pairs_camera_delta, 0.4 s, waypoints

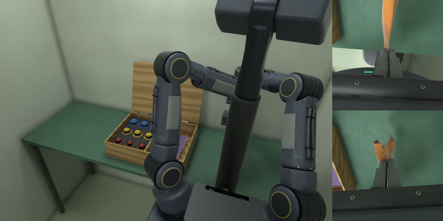R 344 27 1073, 0 84 54, 94 18 -28, 2. L 283 118 930, 0 84 55, 94 18 -28, 2. Base. Camera 846, 0 -84 -54

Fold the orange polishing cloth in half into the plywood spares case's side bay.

R: position x=-2 y=-2 z=+2 rotation rx=+0.4 ry=+0.0 rz=+0.0 grip=-2 | L: position x=-3 y=-1 z=+0 rotation rx=-0.1 ry=-0.2 rz=+0.2 grip=-2 | base forward=+0 left=+0 turn_left=+0.0
